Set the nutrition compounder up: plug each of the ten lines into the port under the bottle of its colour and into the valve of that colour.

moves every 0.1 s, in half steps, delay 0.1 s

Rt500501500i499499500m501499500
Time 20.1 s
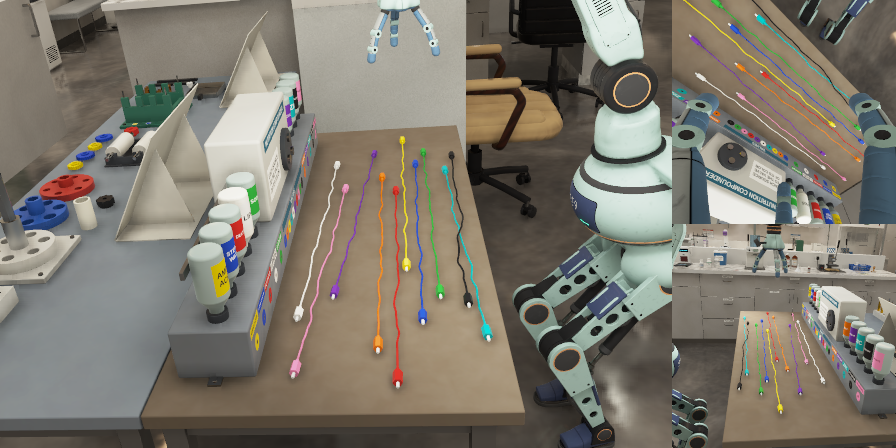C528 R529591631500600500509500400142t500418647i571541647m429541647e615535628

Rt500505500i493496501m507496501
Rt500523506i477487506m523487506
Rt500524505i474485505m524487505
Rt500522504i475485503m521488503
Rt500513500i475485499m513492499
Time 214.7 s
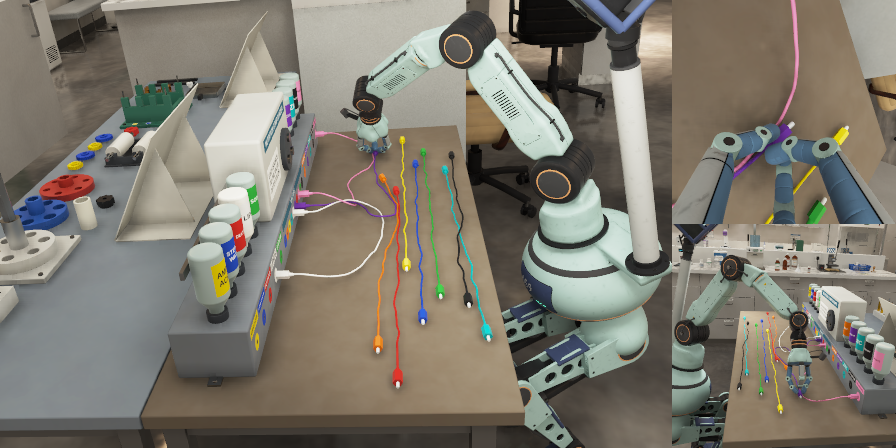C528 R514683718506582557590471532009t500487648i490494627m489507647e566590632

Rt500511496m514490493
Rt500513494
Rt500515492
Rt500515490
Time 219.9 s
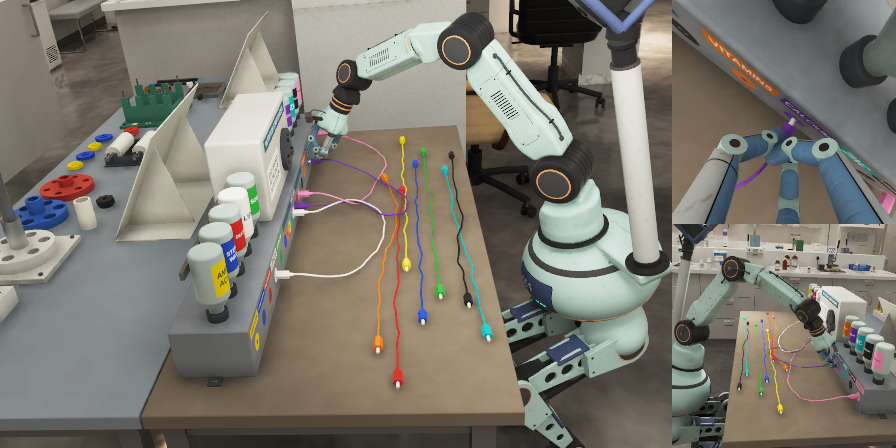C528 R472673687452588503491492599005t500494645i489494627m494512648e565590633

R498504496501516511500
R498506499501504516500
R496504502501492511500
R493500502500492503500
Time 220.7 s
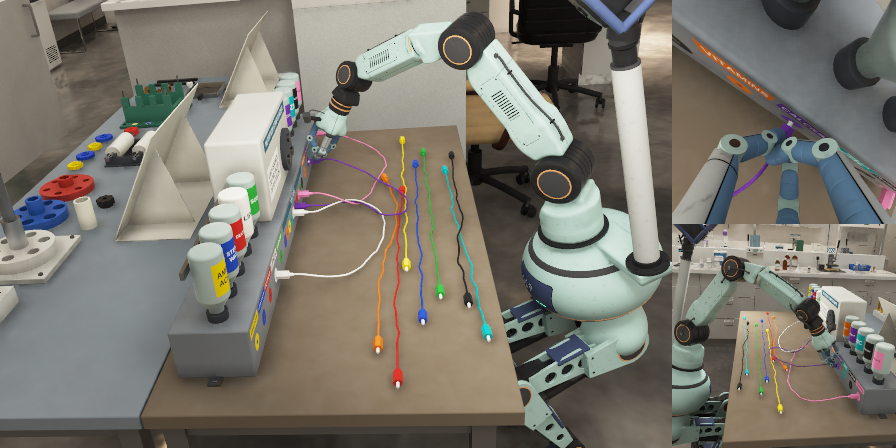C528 R471673687451587505496492600006t500494645i489494627m494512648e565590632

R494504501t500498502
R497502500500500503500t500496503
R500504500t500496504
Rt500500502
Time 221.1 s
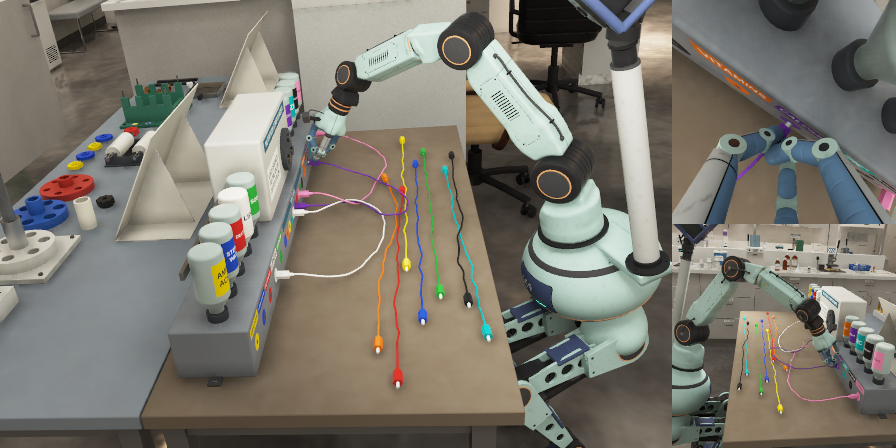C528 R471673687450587505496492600004t500489648i489494627m497507646e565590632

Rt500505499
Rt500505497
Rt500503497
hold
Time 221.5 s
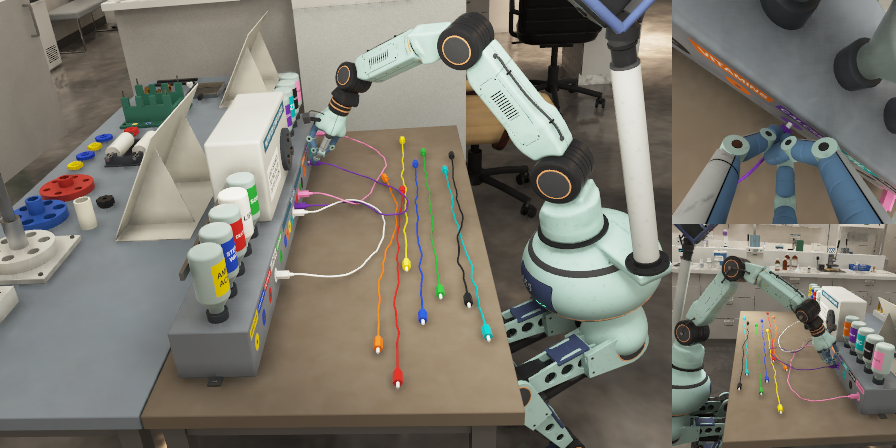C528 R471674687450587505496492600000t500490649i490493627m501501643e565590632

hold
hold
hold
Rt500492499m486506503
Rm487506502
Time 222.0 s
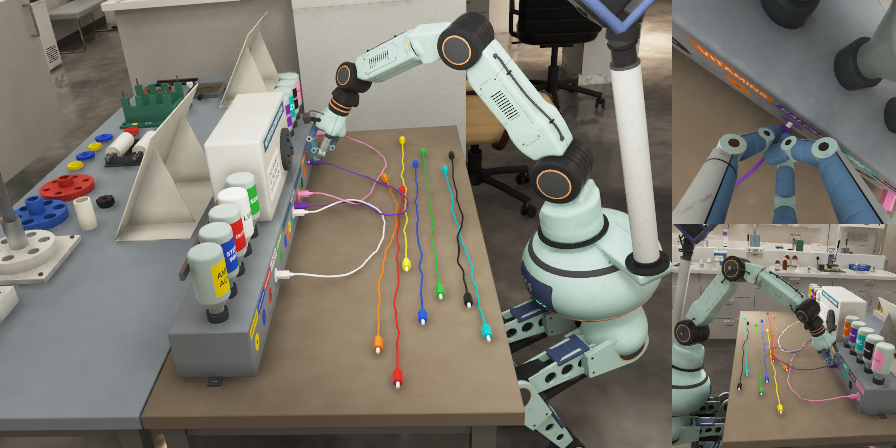C528 R471674687450587505496492600001t500489648i490493627m501501643e565590632

Rm486506503
Rm485507503
Rm483507503
Rm481508504
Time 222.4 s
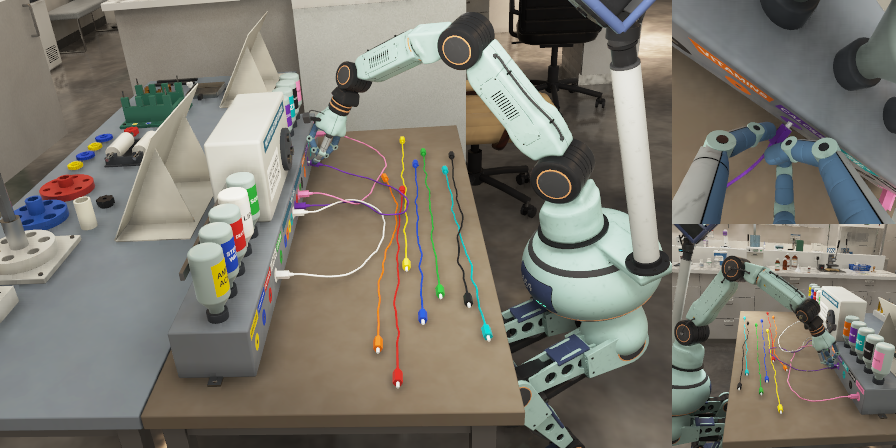C528 R471674687450587505496492600014t500481647i490494627m487508645e565590632

Rt500500499
Rm501500501
Rt500499500m509497499
Rm510496499
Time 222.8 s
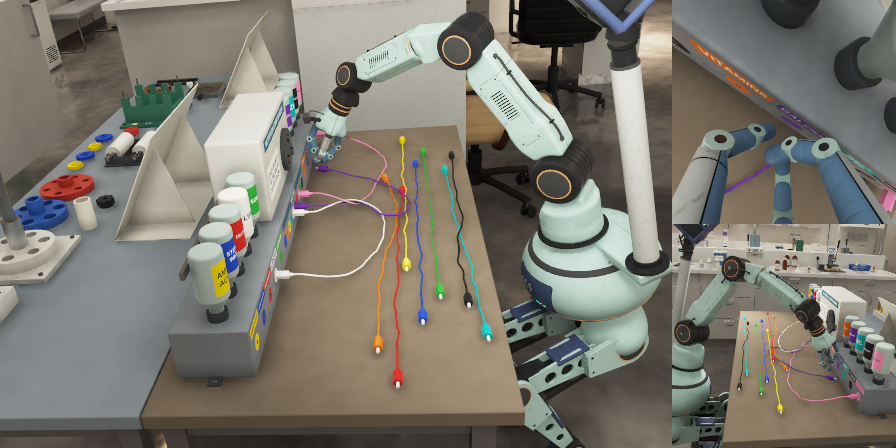C528 R471674687450587505496492600023t500482646i490494627m475513648e565590632

hold
hold
R510490500m502499499
R520480497502500501500
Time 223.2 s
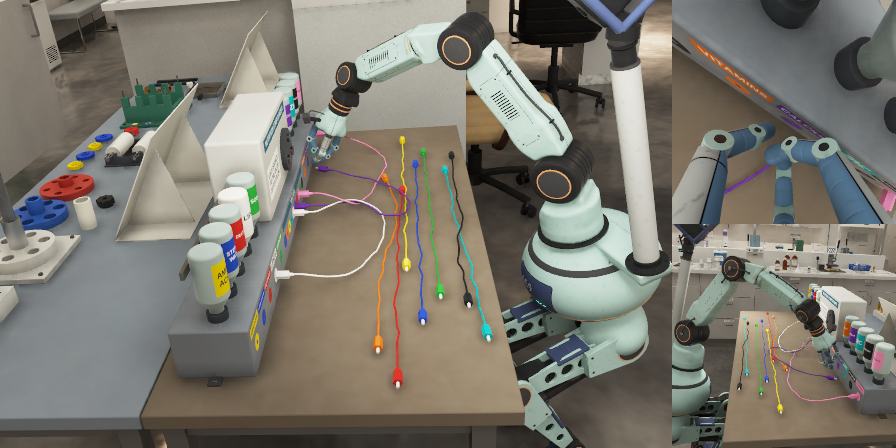C528 R471674687451587505496492600018t500481647i490494627m482510647e565590632

R525478497509492504500
R527480498514482508500
R526482499517476508500
R524488498520474507500
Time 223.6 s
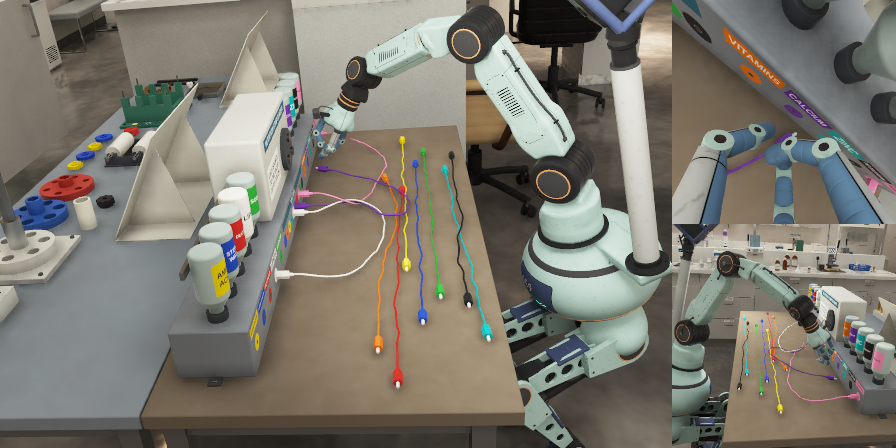C528 R476669686446584507488484598018t500481647i490494627m483509646e570586629

R520504497519474505500
R516520499518474503500
R507532500510482500500
R503536500502492497500
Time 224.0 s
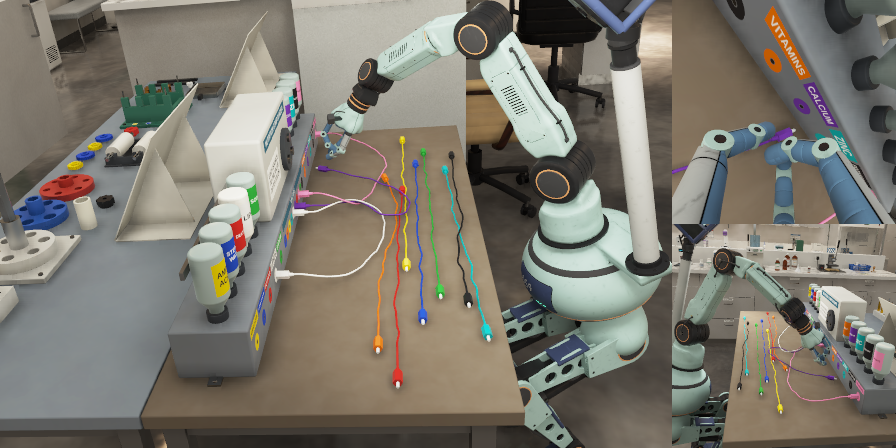C528 R480671686442581507471471591018t500481647i490494627m483509646e574584627

R501524498
R500508500
hold
hold
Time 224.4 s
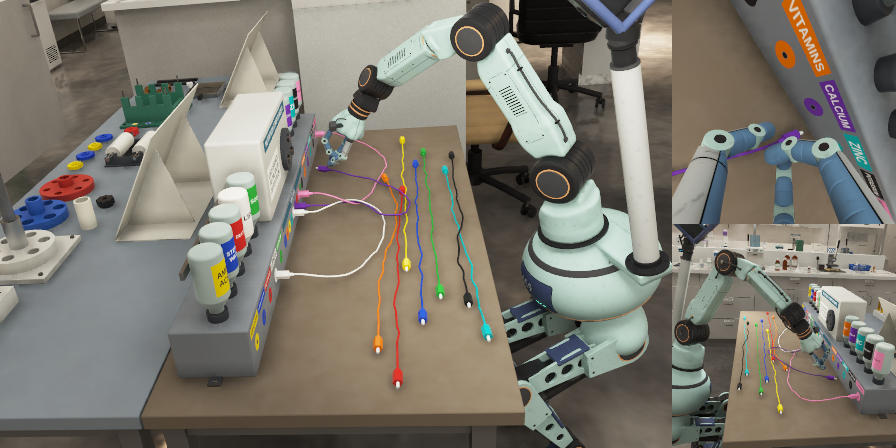C528 R480675686443582506469471590018t500481647i490494627m483509646e572585628

R493502510498512499500
R487506520500524500500
R485508523500530500500
R485510523500532500500
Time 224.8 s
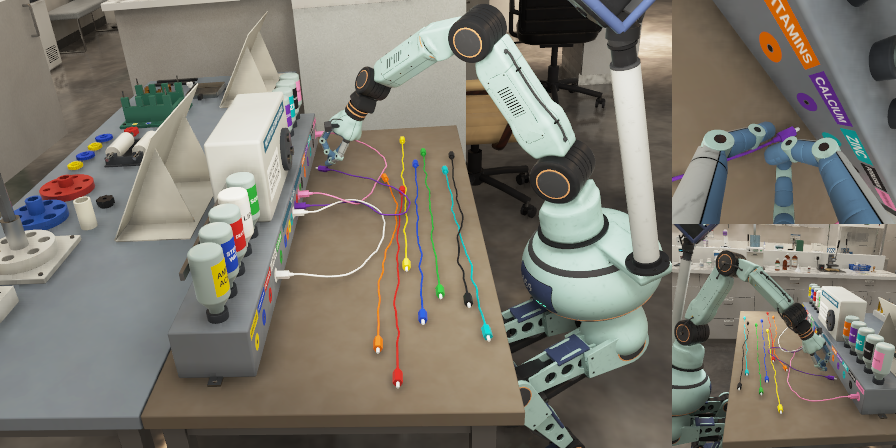C528 R479675688444582511476471593018t500481647i490494627m483509646e571586629

R485512523499532502500
R486514522499530502500
R491520516500526500500
R493524510502520501500
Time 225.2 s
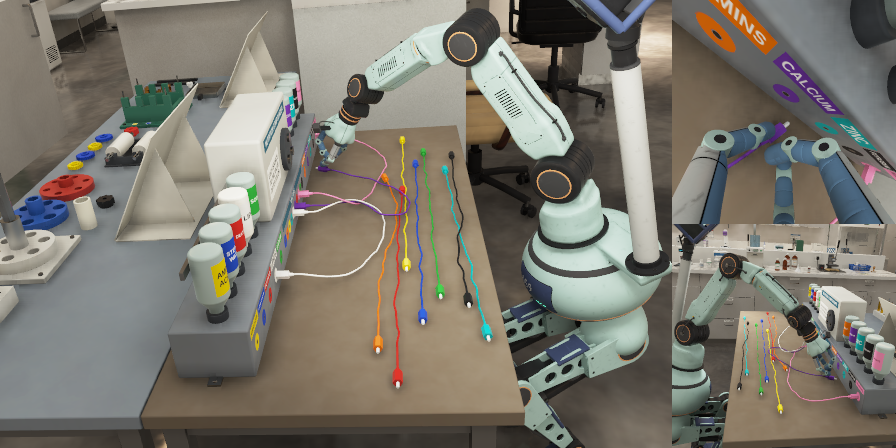C528 R476678694448582523499472596018t500481647i490494627m483509646e568588629

R496522505
R500516500500504500500
R501508498
hold
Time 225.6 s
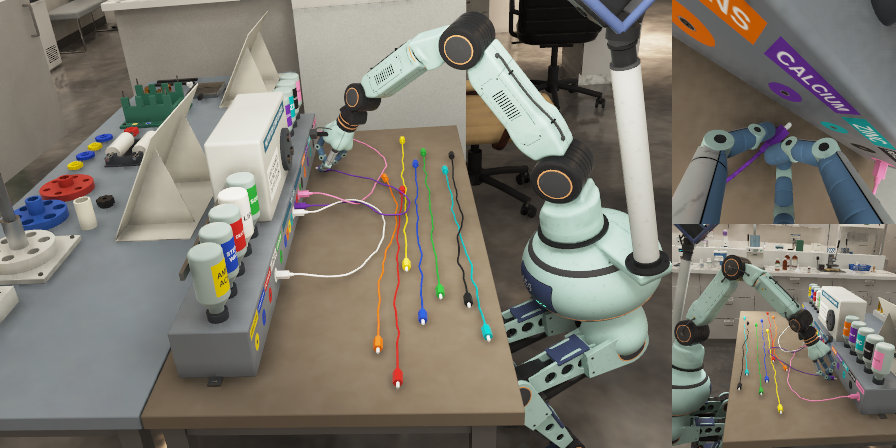C528 R475683695450582528508472596018t500481647i490494627m483509646e565590630

hold
R500500500t500510500m509495500
Rt500511500m511494499
hold
Rt500508499m510494497
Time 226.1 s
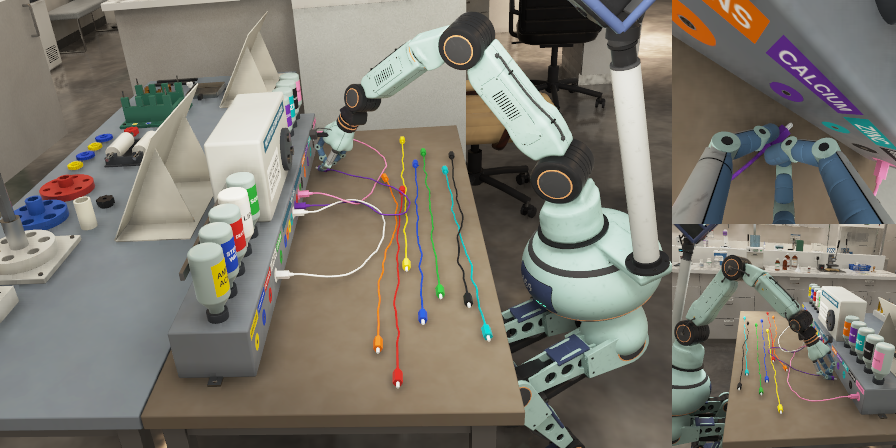C528 R475683695450582528508472596010t500487647i490494627m488507647e565590630

Rt500512496m514490494
Rt500515494m514488493
Rt500516492
Rt500515491
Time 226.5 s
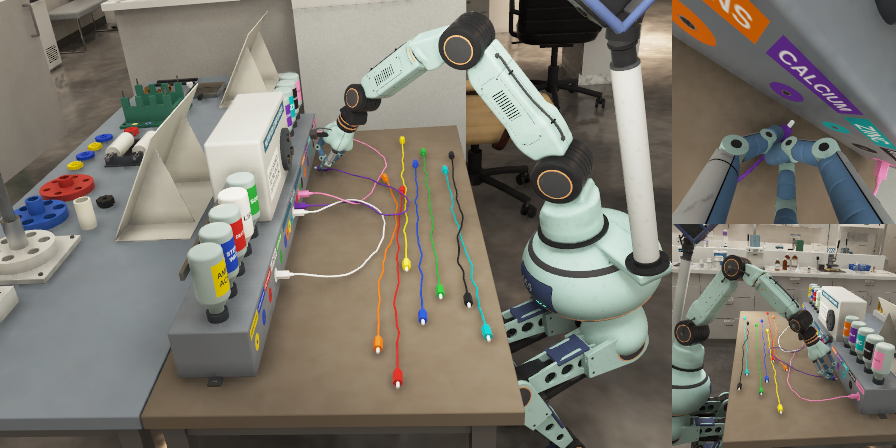C528 R475683695450582528508472596006t500491648i490494627m491510649e565590630

Rt500513491
hold
hold
hold
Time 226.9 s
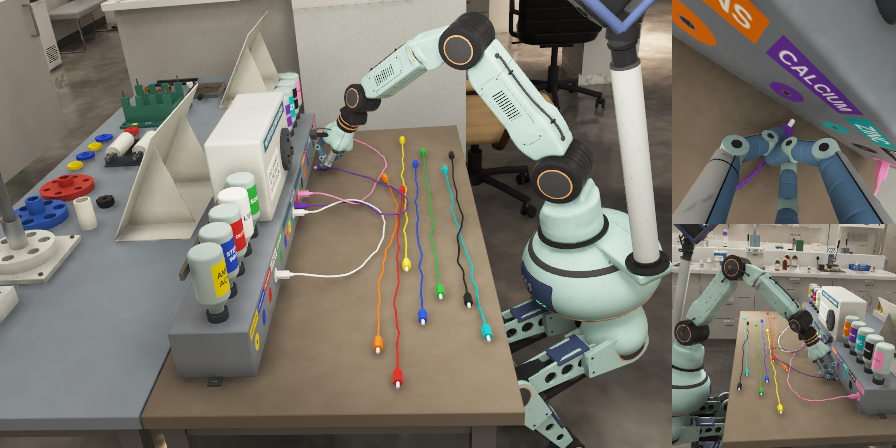C528 R475683695450582528508472596005t500493646i489494627m493511649e565590630

R500488500502500501500
R500474500503500502500
R503462500504500505500
R507452498504500505500
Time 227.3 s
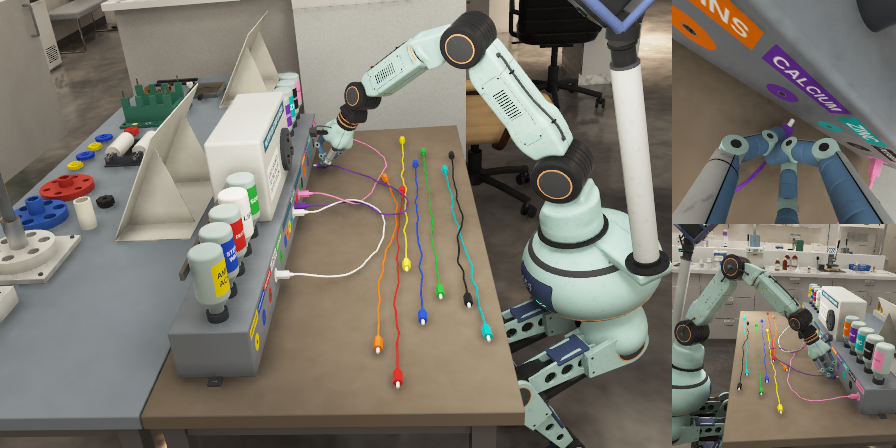C528 R475680695449581529508471595005t500493646i489494627m493511649e566589629

R518444496505500506500
R533440493504502505500
R553438490
R568438487499502502500
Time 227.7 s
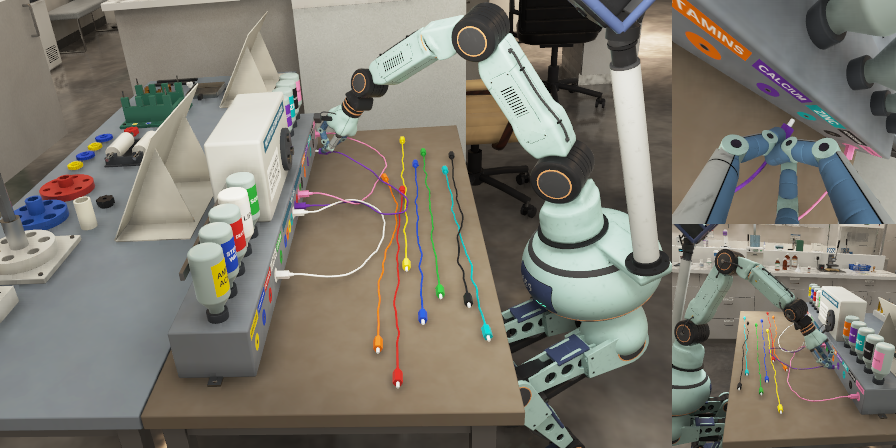C528 R479669694446578532510469594005t500493646i489494627m493511649e574584624

R579442482496500502500
R579450480493498500500
R543490477488492496500
R497534478483486492500
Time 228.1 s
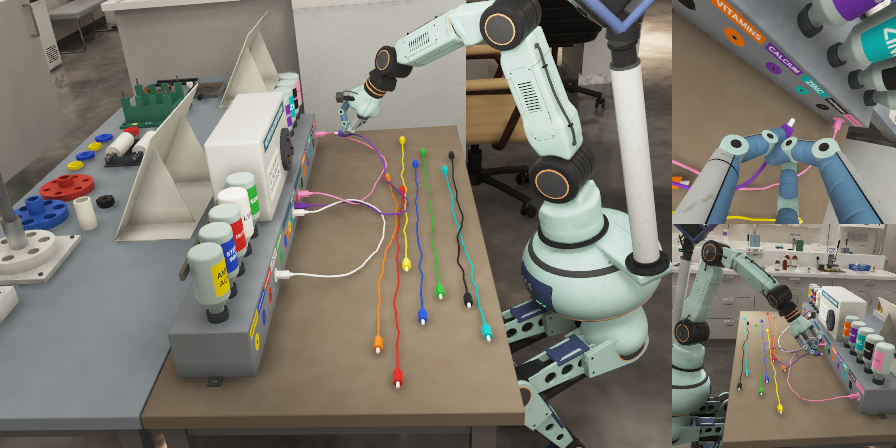C528 R495656690445578530510471595005t500493646i489494627m493511649e587577615

R461560485482482491500
R442562493482482494500
R436554499485484496500
R440540502491486498500
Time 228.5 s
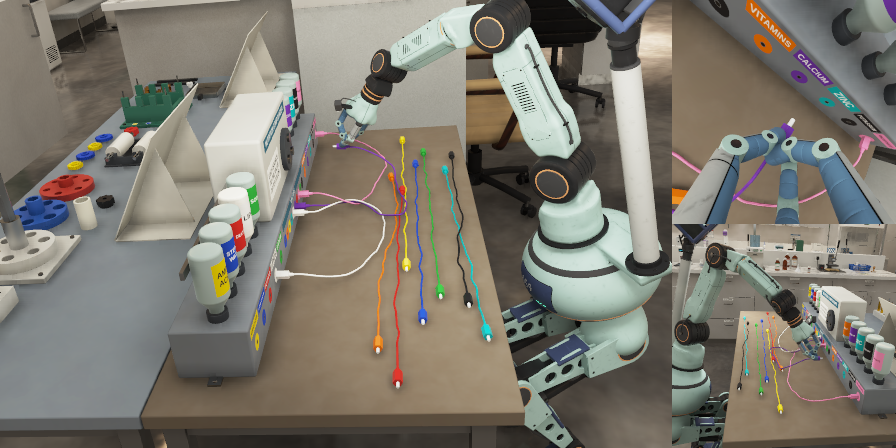C528 R489666686446583513498483599005t500493646i489494627m493511649e579580622

R450530502494490501500
R458522503499492502500
R476512502
hold
